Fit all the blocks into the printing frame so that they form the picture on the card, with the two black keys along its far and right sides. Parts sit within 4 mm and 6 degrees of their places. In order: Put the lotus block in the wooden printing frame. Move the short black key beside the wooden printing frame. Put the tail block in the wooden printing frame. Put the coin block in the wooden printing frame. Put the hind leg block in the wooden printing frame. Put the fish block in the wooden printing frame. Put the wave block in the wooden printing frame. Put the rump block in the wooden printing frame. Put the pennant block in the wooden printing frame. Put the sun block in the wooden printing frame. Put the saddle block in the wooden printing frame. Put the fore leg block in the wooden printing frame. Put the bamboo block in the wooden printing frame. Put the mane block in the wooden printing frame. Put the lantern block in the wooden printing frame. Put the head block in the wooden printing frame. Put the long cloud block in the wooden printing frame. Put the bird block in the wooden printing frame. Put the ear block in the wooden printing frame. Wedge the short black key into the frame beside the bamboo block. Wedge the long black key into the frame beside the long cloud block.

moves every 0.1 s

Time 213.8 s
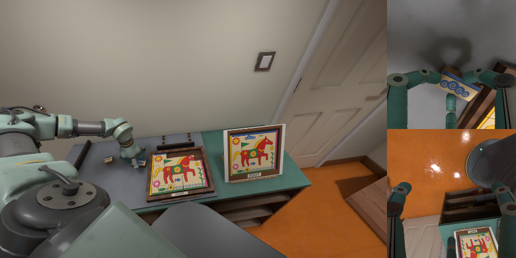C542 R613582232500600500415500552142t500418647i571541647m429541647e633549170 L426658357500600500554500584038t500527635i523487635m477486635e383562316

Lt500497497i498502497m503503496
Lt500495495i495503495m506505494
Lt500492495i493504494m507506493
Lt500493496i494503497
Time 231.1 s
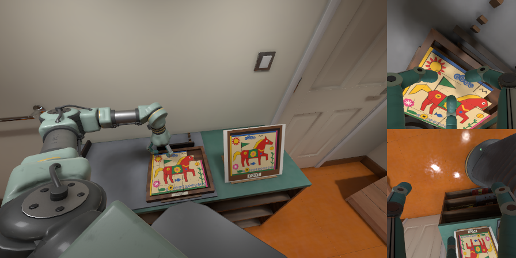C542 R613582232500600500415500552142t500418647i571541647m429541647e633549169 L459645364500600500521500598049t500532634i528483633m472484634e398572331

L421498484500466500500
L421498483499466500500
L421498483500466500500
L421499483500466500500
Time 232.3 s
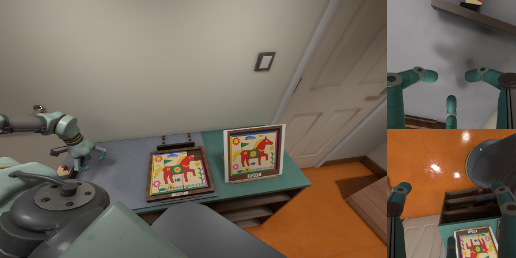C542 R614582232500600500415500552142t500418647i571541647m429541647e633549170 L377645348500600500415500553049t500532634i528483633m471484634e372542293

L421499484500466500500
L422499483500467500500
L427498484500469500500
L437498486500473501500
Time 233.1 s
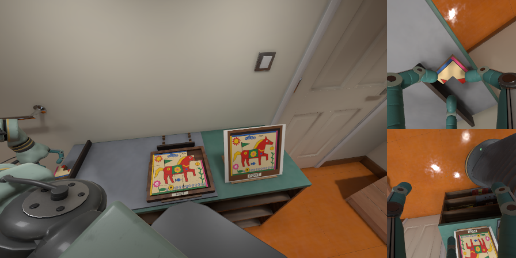C542 R614582232500600500415500552142t500418647i571541647m429541647e633549170 L337645340500600500400500496049t500532634i528483633m471484634e370547291

hold
hold
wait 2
L500498499500499500500
L501498499
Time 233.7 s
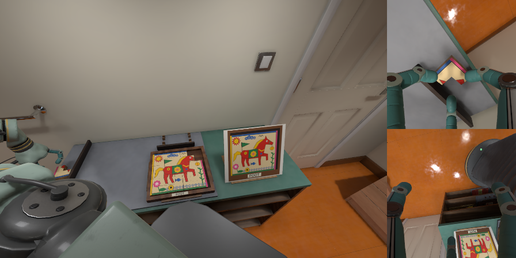C542 R614582232500600500415500552142t500418647i571541647m429541647e633549170 L337645340500600500400500496049t500532634i528483633m471484634e370547291

hold
hold
hold
L500502499
L500507500
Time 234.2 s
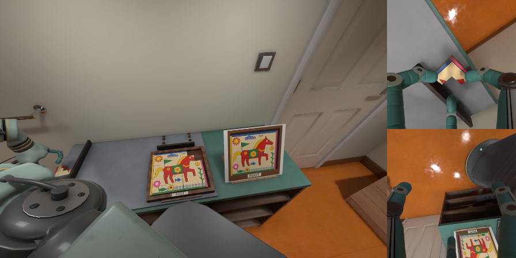C542 R614582232500600500415500552142t500418647i571541647m429541647e633549170 L337645340500600499400500495049t500532634i528483633m471484634e370547292

L500514500
L500519501501500500500
L500523500
L500523500
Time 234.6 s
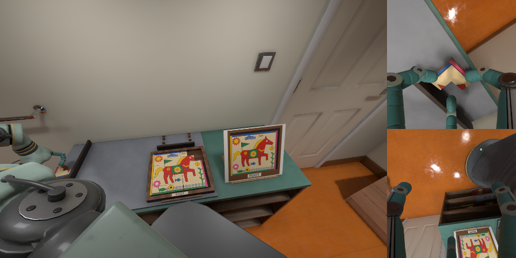C542 R614582232500600500415500552142t500418647i571541647m429541647e633549170 L337651340500600500400500495049t500532634i528483633m471484634e371551294

L500520499
L500516499
L500511499
L501507499
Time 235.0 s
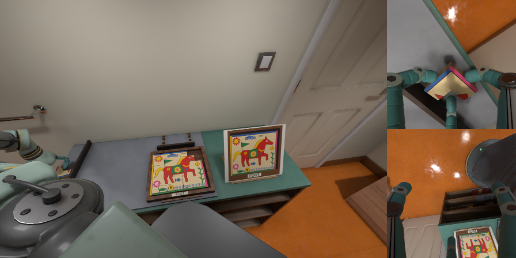C542 R614582232500600500415500552142t500418647i571541647m429541647e633549170 L337658340500600500400500495049t500532634i528483633m471484634e372555298

hold
L500500499
hold
Lt500496498i496502499m504502499
Lt500489498i489506499m510506499
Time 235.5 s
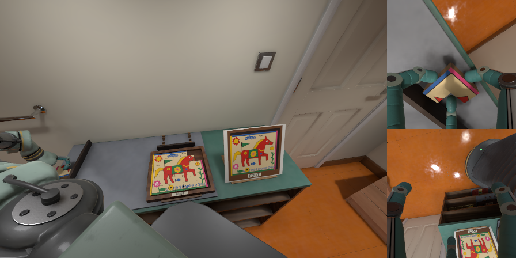C542 R614582232500600500415500552142t500418647i571541647m429541647e633549170 L337659340500600500400500495048t500532634i528484633m472484633e373556299

Lt500489499m510506499
Lt500499501i499501500m505503500
Lt500496498i497502497m503503497
Lt500493496i494504495m506504495
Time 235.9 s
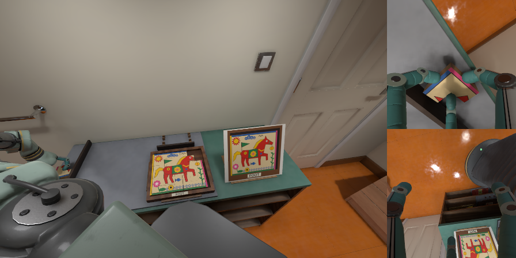C542 R614582232500600500415500552142t500418647i571541647m429541647e633549170 L337659340500600500400500495040t500528634i525486634m476485634e372556299

Lt500491495i491505495m508506494
Lt500493497i494504497m506505496
Li493505497
Li494504497
hold
Lt500492496i493505496m507506495
Lt500491496i492505496m508507495
L501496499e498500496
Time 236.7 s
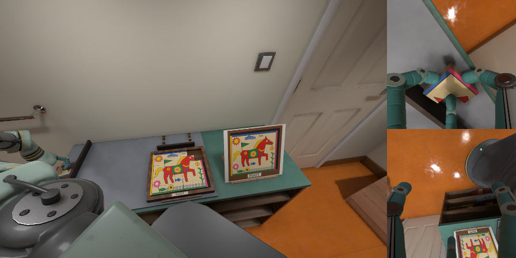C542 R614582232500600500415500552142t500418647i571541647m429541647e633549170 L337659340500600500400500495040t500527634i525485633m476485634e373556299

L501492499t500492496m507506495e497498493
L500484499i494504497
L499476498t500493497m506506496
L499471498
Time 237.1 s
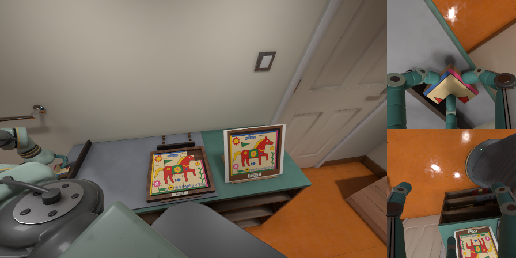C542 R614582232500600500415500552142t500418647i571541647m429541647e633549170 L337654340500600500400500495040t500527634i524485633m475485633e372554295

L500471499
L500476499t500492496i493504497m507506495
L502483499500501500500i493505497m508507495
L507491500500504500500
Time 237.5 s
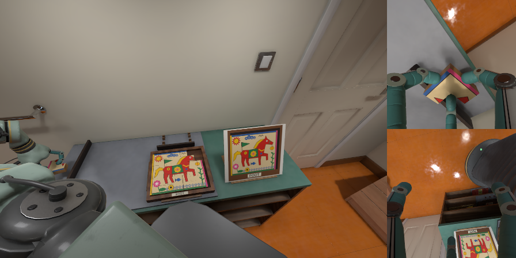C542 R614582232500600500415500552142t500418647i571541647m429541647e633549170 L337646340500600500400500496040t500527634i524486633m475485633e371549292

L516496502500509500500m509507495
L532498505500518500500
L548498508500527500500i492503497
L564498511500536500500e500489496
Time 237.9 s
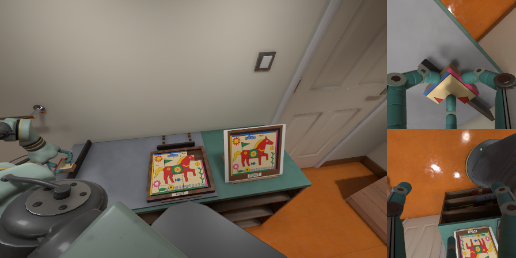C542 R614582232500600500415500552142t500418647i571541647m429541647e633549170 L349646343499600500402500519040t500527634i524486633m475485633e371545291

L574498512500542500500e502489501
L580498514500545499500e503494506
L581499513500546499500e505497513
L581499514500545499500e506504518
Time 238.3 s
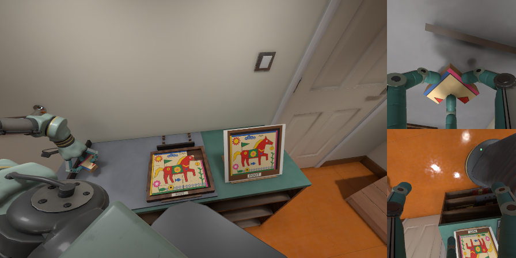C542 R614582232500600500415500552142t500418647i571541647m429541647e633549170 L375646347500600500425500566040t500527634i524486633m475485634e371543292

L581499513500545499500e507510522
L581498514500545500500
L581498514500546500500
L581499514500546500500
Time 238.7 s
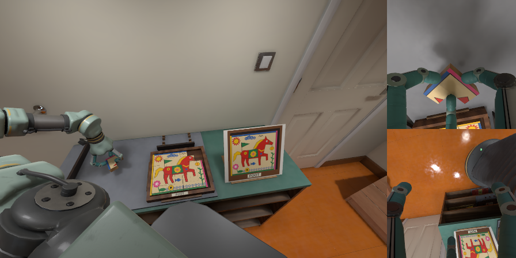C542 R614582232500600500415500552142t500418647i571541647m429541647e633549170 L404646353499600500470500596040t500527634i524486633m475485634e374547301

L581499513500545499500
L581499513500545499500i492502496m509508495
L580499514500545499500
L580499514500545500500
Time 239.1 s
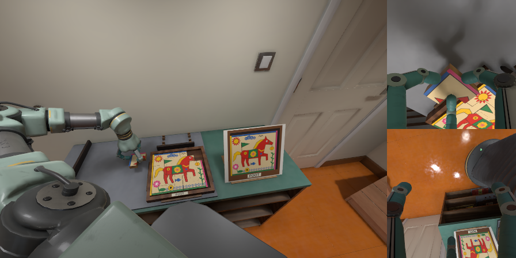C542 R614582232500600500415500552142t500418647i571541647m429541647e633549170 L431646357500600500525500597040t500527633i523486633m474485634e381558314

L580498514500545500500
L581498514500545500500
L581498514500546500500
L581499514500546499500e560526545
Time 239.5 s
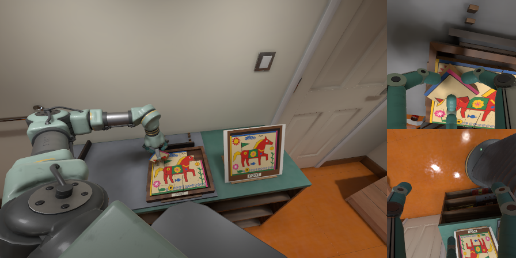C542 R613582232500600500415500552142t500418647i571541647m429541647e633549169 L459646363500600500571501570040t500526633i523485633m474485634e396572329

L580499513501546499500
L580498514501546500500
L579498513501545500500
L574498513500542500500
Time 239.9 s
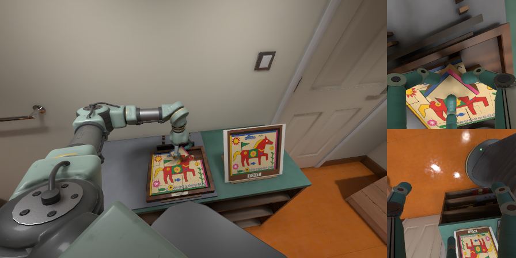C542 R613582232500600500415500552142t500418647i571541647m429541647e632549169 L487646367500600500597500523040t500526633i523485633m474485634e418577343

L564499511500537500500
L548498508500528500500
L532498505501518499500
L515498502501509499500
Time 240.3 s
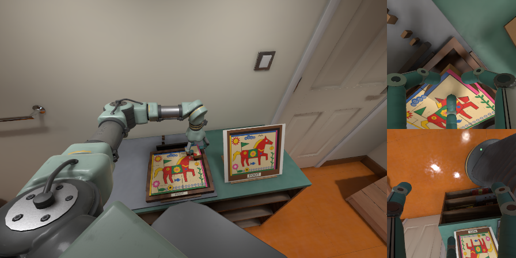C542 R613582231500600500415500552142t500418647i571541647m429541647e632549169 L503646370499600500600501491040t500526633i523485633m474485634e436577349

Lt500492496i493502498m510507494
hold
hold
hold
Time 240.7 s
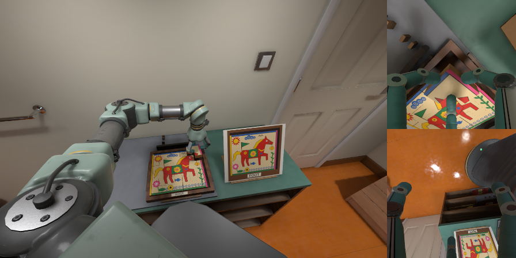C542 R613582232500600500415500552142t500418647i571541647m429541647e632549169 L504646371500600500599500489040t500526633i523485634m474485634e437577349

hold
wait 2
L498499499
hold
hold
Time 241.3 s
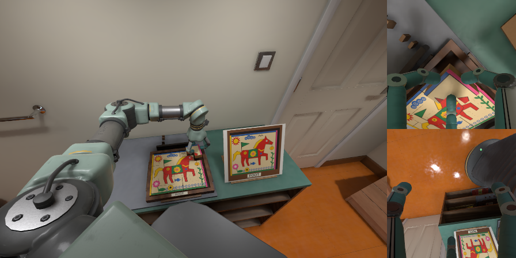C542 R613582232500600500415500552142t500418647i571541647m429541647e632549169 L504646371500600500599500489040t500526633i523485634m474485634e437577349

hold
L500500501499504500500
L501503502499506500500
L501507501500506500500
L501511500
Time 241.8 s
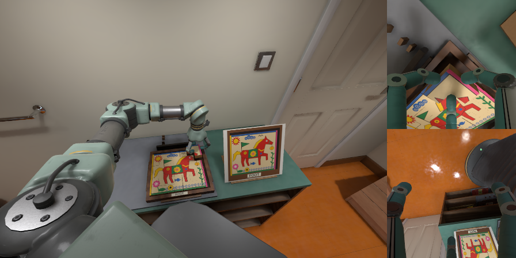C542 R613582232500600500415500552142t500418647i571541647m429541647e632549169 L504647371500600500599500484040t500526633i523485634m474485634e438577349

L499514499
L499514500
L498513499
L499511499
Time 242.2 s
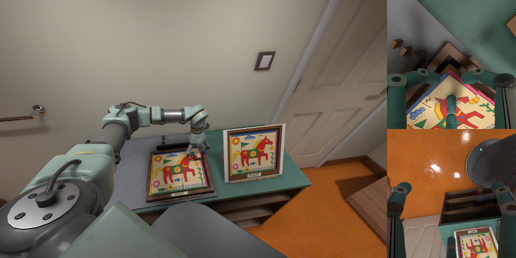C542 R613582232500600500415500552142t500418647i571541647m429541647e632549169 L504652371500600500599500483040t500526633i523485634m474485634e439580349

L498508498
L498505498
L497502497
L497500497
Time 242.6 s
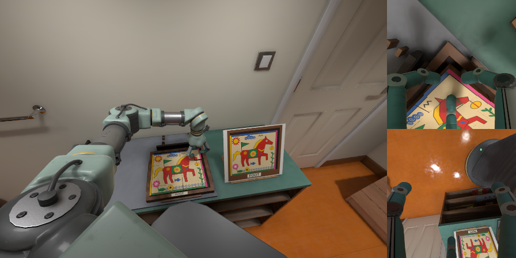C542 R613582232500600500415500552142t500418647i571541647m429541647e632549169 L504655371500600500599500483040t500526633i523485634m474485634e438581348

L497500497
hold
hold
hold
L499500499t500497498i497501498m506503497
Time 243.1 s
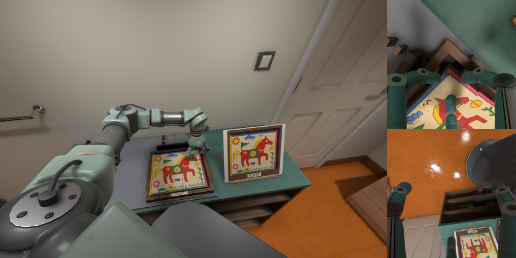C542 R613582232500600500415500552142t500418647i571541647m429541647e632549169 L503655370500600500599500483040t500526633i523485634m474485634e438581348

Lt500499500i499500500m500500501
L499497499t500502500i501499500m499499500
L499494500t500503500i503498500m497499500
L497487501500496500500t500505500i504498500m496498502
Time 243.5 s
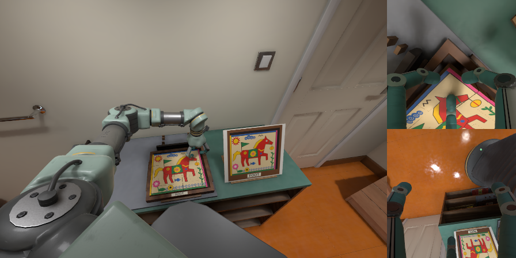C542 R613582232500600500415500552142t500418647i571541647m429541647e632549169 L503655370500600500599500483041t500527634i524485634m474484634e438581348

L494481502500490500500t500505501i505498501
L488477504500479500500t500504501m499500501
L483477507500469500500i502500500m500500499
L477481510500459500500t500501500
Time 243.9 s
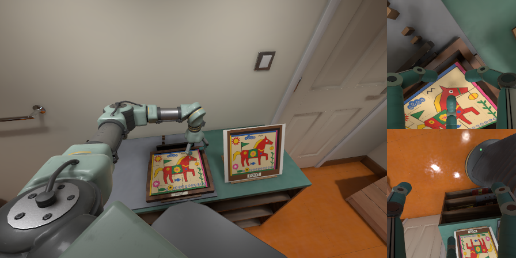C542 R613582232500600500415500552142t500418647i571541647m429541647e632549169 L500648371500600500600500504051t500533634i529483634m471483635e434578348

L474486512500452500500t500496498i497503498m503502498
L472493512500449500500t500495498i496503498m505503498
L472496512500448500500i496502499
L471499512500448500500
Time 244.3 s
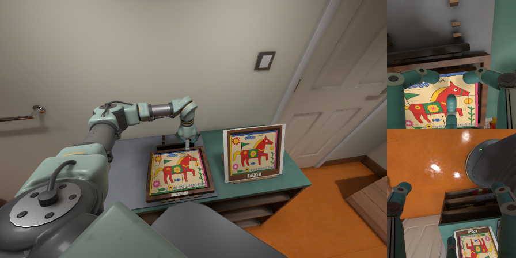C542 R613582232500600500415500552142t500418647i571541647m429541647e632549169 L491645376500600500581500558042t500529633i526485633m475485633e428578346

L472499512500447500500
L471499512500447500500t500502501
L473499512500448500500i497502499m503502499
L474499511500452500500t500501500i500501500m500500501
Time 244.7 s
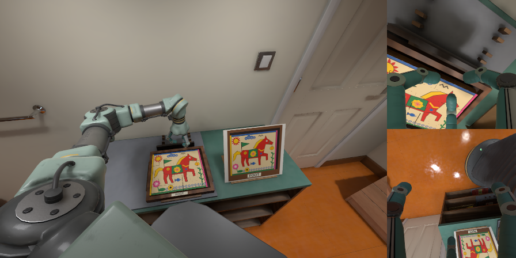C542 R613582232500600500415500552142t500418647i571541647m429541647e632549169 L482645380500600500531500595041t500530633i524486633m476486632e422580343

L477499509500458500500t500498499
L483499507500468500500m499499500e494507495
L488499504500479501500i500499500
L494499502500489501500
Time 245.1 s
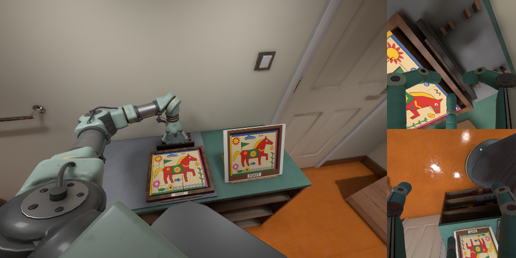C542 R613582232500600500415500552142t500418647i571541647m429541647e632549169 L476645383500600499489501599039t500528632i524487633m476486632e419582341

hold
hold
hold
hold
L500502499501500499500
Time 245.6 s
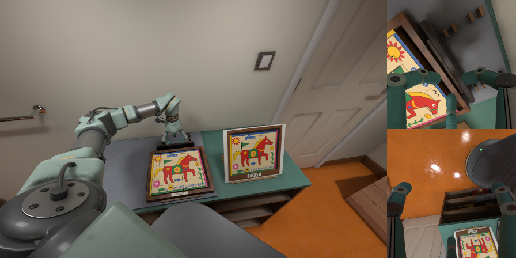C542 R613582232500600500415500552142t500418647i571541647m429541647e632549169 L475645383500600499485501599040t500528632i524486633m476486632e419582341

L500506499
L500513499
L500517499
L500520500
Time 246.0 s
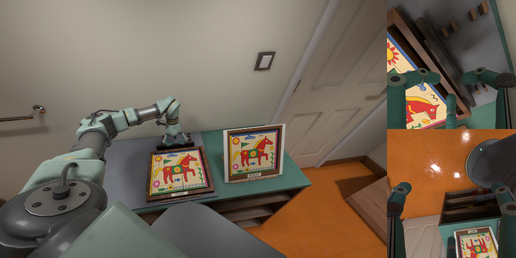C542 R613582232500600500415500552142t500418647i571541647m429541647e632549169 L475650383500600500485500599040t500528632i524486633m476486632e419584341

L500519500
L499517500
L499514499
L499510499
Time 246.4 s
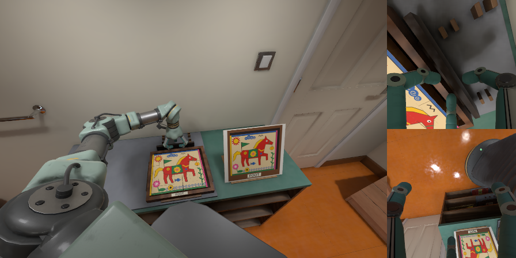C542 R613582232500600500415500552142t500418647i571541647m429541647e632549169 L475656384500600500485500599040t500528632i524486633m476486632e420587340

L499506499
L500502499
hold
hold
Lt500496500i497502500m503502500
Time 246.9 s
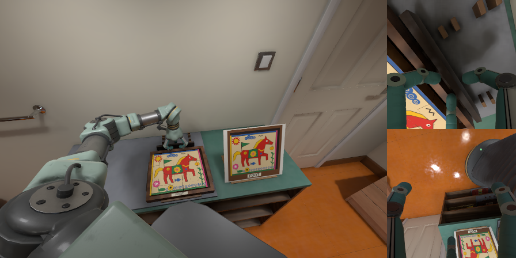C542 R613582232500600500415500552142t500418647i571541647m429541647e632549169 L475657384500600500485500599040t500528632i524486633m476486632e420588340

Lt500488500i490506500m510506500
Li490506500
Lt500490500i490506500m510506500
Lt500494500i496503500m504503500
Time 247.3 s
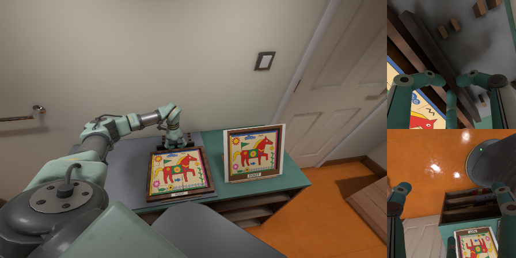C542 R613582232500600500415500552142t500418647i571541647m429541647e632549169 L475657383500600500485500599018t500516633i514491633m485491633e420588340

Lt500505500i500501500m504503500
Lt500501498i498502497m502502498
Lt500497496i493505494m506504495
Lt500492496i490506493m509505493
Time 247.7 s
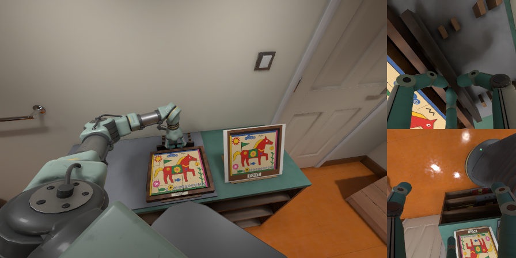C542 R613582232500600500415500552142t500418647i571541647m429541647e632549169 L475657383500600500485500599014t500518632i512493631m489493631e420588340

Lt500493496
Lt500492496i494506496m506505496
Li495506497m504506497
Lt500491496
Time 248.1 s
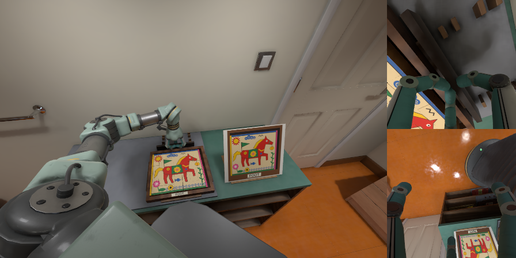C542 R613582232500600500415500552142t500418647i571541647m429541647e632549169 L475657383500600500485500599008t500517632i508494630m493493630e420588340

Lt500491495
hold
hold
L499496500i496507495m503507496
L499491500
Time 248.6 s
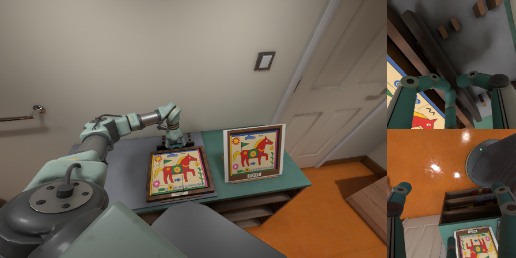C542 R613582232500600500415500552142t500418647i571541647m429541647e632549169 L475657384500600500485500599008t500517632i507494630m493494630e420588340

L499482500
L500474499t500492495i494506495m505505495
L500468499
L500468498500501500500
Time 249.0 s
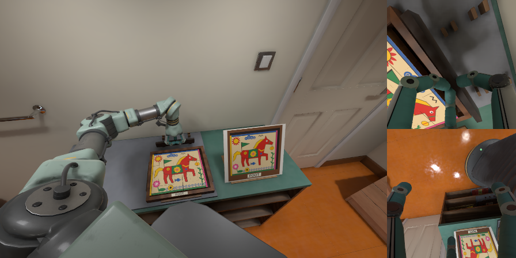C542 R613582232500600500415500552142t500418647i571541647m429541647e632549169 L475648384500600500485500599008t500517632i507493630m493493630e419585341

L503473496500505500500
L508482491500510500500
L517490483500521500500
L525495476500531500500
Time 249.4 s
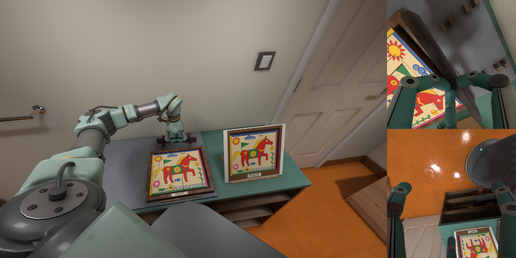C542 R613582232500600500415500552142t500418647i571541647m429541647e632549169 L479643380500600500500500600008t500517632i507493630m493493630e419581342

L534498468500541500500
L540498464500547500500
L542498461500551500500
L543498460500552500500
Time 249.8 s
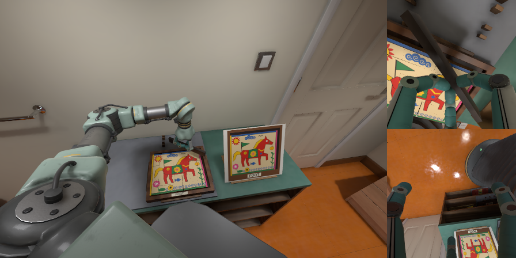C542 R613582232500600500415500552142t500418647i571541647m429541647e632549169 L492643368500600500553500585008t500517632i507494630m493493630e424580344

L542499460500552500500
L542499460500551500500
L539499463500548500500
L534498467500542500500
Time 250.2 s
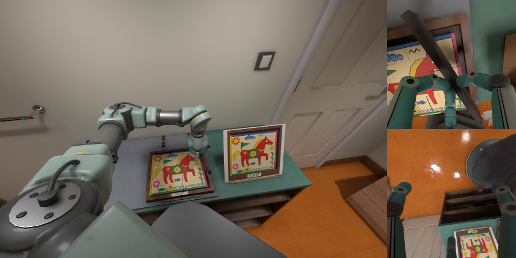C542 R613582232500600500415500552142t500418647i571541647m429541647e632549169 L507643355500600501592500539008t500517632i507494630m493493630e435580348

L525498476500532500500
L517498484499521500500
L508499492499511500500
hold
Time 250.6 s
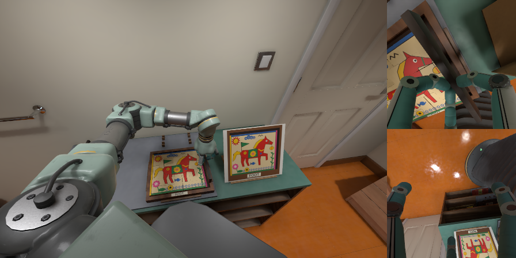C542 R613582232500600500415500552142t500418647i571541647m429541647e632549169 L512643350500600500599500515008t500517632i507494630m493493630e442579350

hold
hold
L498502499503499500500
L497506499506499500500
L496510499507499500500
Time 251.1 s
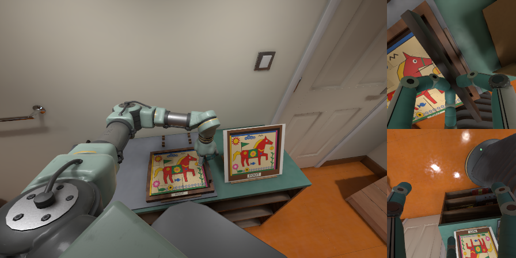C542 R613582232500600500415500552142t500418647i571541647m429541647e632549169 L512644350500600502599500515008t500517632i507494630m493493630e442579350

L497511499506500500500
L498512499504500500500
L499512499
L499511499501500500500
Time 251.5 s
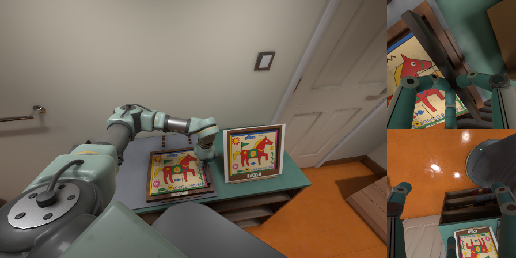C542 R613582232500600500415500552142t500418647i571541647m429541647e632549169 L512648350499600508599499515008t500517632i507494630m493493630e442581349

L499510497
L499508496
L499506495
L499505497499500500500
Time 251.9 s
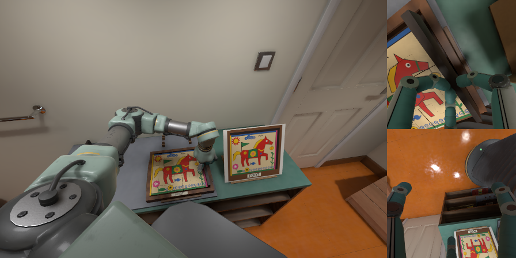C542 R613582232500600500415500552142t500418647i571541647m429541647e632549169 L512652349499600508599500515008t500517632i507494630m493493630e442584348

L499505498497500499500
L498506500495500499500
L498505500494500499500
L498504500495500499500
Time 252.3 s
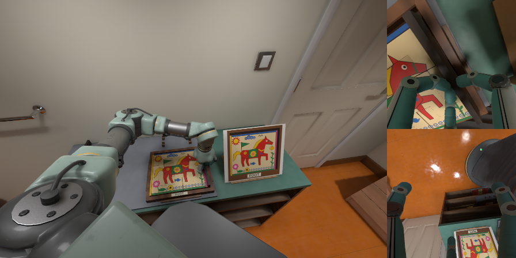C542 R613582232500600500415500552142t500418647i571541647m429541647e632549169 L512654349500600504599500516007t500517632i506493630m493493630e442585348

L499502500496500499500
hold
hold
hold
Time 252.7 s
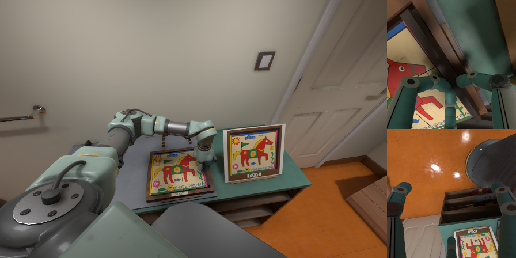C542 R613582232500600500415500552142t500418647i571541647m429541647e632549169 L512655349501600500599499516007t500517632i506493630m493493630e441586348

Lt500494497i496504497m504504497
L499499499500500501500t500498499i499502499m501501499
L499497499t500501500i501500500m499500500
L499494499t500502500i502499500m498499500
L499488499t500503500i503498500m497498500
